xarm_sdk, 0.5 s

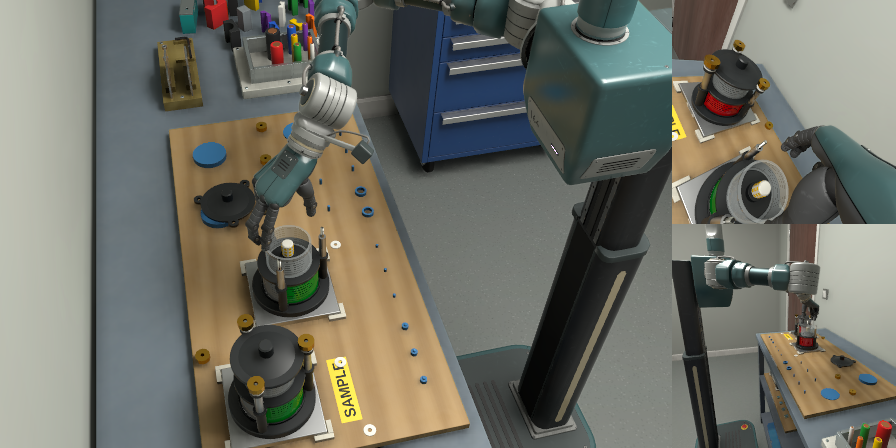R 521 -20 193, 1 -1 -100, 87 49 0, 90, tips 15 -6 124, 24 99 126, 6 99 125, -10 40 66, -21 40 59. Base. Camera 627 813 1088, -15 -67 -73, -97 22 0
arm.set_servo_cartesian([521.3, -19.8, 192.9, 179.8, 0.6, 119.1])
arm.set_gripper_position(795)
arm.move_thumb(14.8, -5.6, 124.2)
arm.move_index(24.0, 99.1, 125.7)
arm.move_middle(6.1, 99.2, 125.3)
arm.move_ring(-9.7, 40.0, 65.7)
arm.move_little(-21.2, 39.7, 58.8)
base.move(0.0, 0.0, 0.0)

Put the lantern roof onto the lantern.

arm.set_servo_cartesian([524.8, -28.5, 195.5, 179.9, 0.5, 117.1])
arm.set_gripper_position(674)
arm.move_thumb(14.8, 4.4, 124.2)
arm.move_index(24.0, 90.1, 125.7)
arm.move_middle(6.1, 90.2, 125.3)
arm.move_ring(-9.8, 40.1, 65.5)
arm.move_little(-21.3, 38.9, 59.3)
